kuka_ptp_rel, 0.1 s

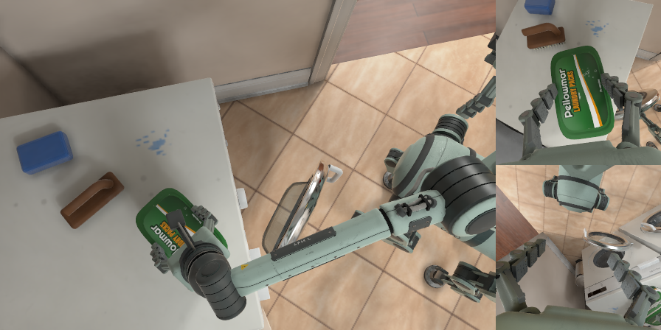R joints 137 16 -85 100 -42 98 -91, 331 40 1066, 0 0 -100, 0 100 0, 116. L joints 135 14 126 62 62 69 -76, 660 558 986, 54 -12 -83, -22 -98 -1, 88. Torso joints 241. Camera 510 546 1730, 14 -22 -97, -84 -54 0

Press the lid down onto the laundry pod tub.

R: PTP_REL {A1 -0.11, A2 -0.16, A3 -0.09, A4 -0.22, A5 -0.07, A6 0.04, A7 -0.12}
L: PTP_REL {A1 -0.71, A2 0.23, A3 0.38, A4 -0.06, A5 0.33, A6 -0.51, A7 -0.26}
L: GRIP(88.0)
